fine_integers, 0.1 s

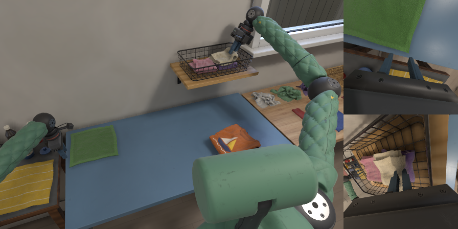R 884 -543 1183, 8 44 -90, -11 -89 -44, 9. L 819 433 864, 0 -10 -99, -100 2 0, 41. Base. Camera -73 221 1714, 71 -29 -64, -39 -92 -1
88445,-54294,118279,-26782,1673,-774,924,81860,43315,86350,21515,-21882,1096,4058,0,0,0

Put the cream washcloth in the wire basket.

88356,-54596,117910,-26784,1665,-781,547,81848,43317,86360,21509,-21875,1113,4058,0,-2,1
